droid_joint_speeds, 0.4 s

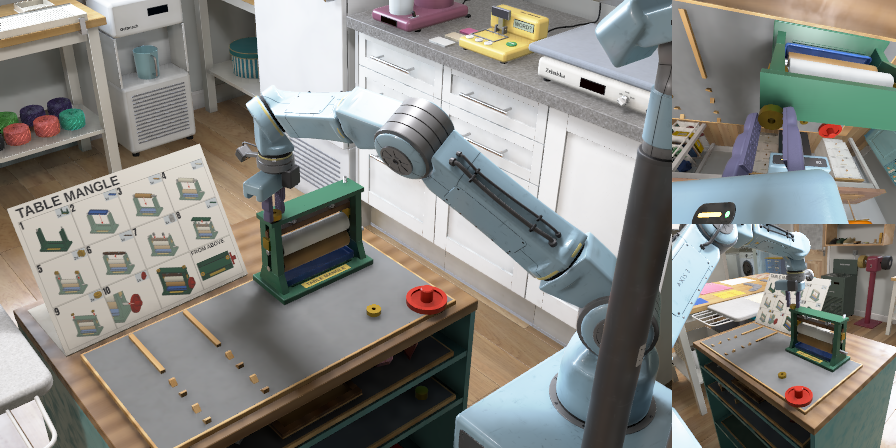R joints -33 50 -31 62 -1 88 138, 668 212 205, 0 0 -100, 36 -93 0, 26. Torso joints 547. Base. Camera -486 949 1005, 68 -51 -52, -61 -79 -2

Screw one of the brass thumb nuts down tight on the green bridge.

[0.00, 0.01, 0.00, -0.03, -0.03, 0.04, -0.01, 0.50, 0.000, 0.000, 0.000, 0.000]
